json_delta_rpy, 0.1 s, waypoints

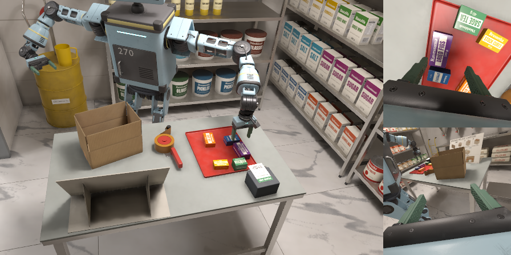R 230 -507 232, 39 91 -17, 92 -39 1, 96. L 285 684 130, 0 0 -100, 58 -81 0, 79. Base. Camera 1545 739 1124, -76 -20 -61, -30 95 6

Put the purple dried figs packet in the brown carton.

{"right": {"position": {"x": 0.0, "y": 0.1, "z": -1.1}, "rotation": {"roll": 0.2, "pitch": -0.4, "yaw": 0.2}}, "left": {"position": {"x": -7.9, "y": 19.5, "z": -16.0}, "rotation": {"roll": 0.2, "pitch": 0.0, "yaw": -0.6}}, "base": {"forward": 0.4, "left": 0.1, "turn_left": 0.0}}
